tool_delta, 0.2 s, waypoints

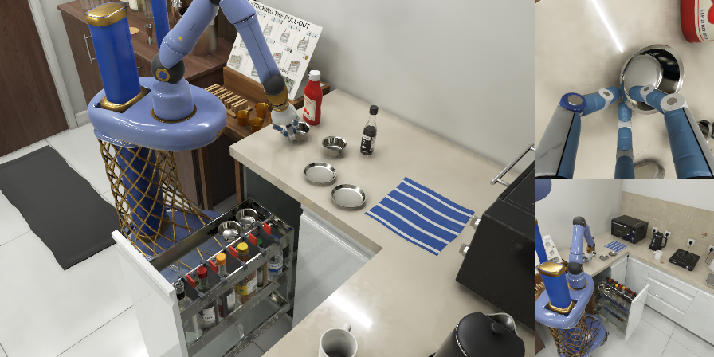R 86 967 1397, 25 93 26, 94 -18 -29, 12, tips 0 -14 146, 12 7 147, -12 7 147. Base. Camera 1480, 0 65 76, 100 -1 0

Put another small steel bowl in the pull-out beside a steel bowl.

R500500500500500500488t500507501i492496500m507495500 B500500500
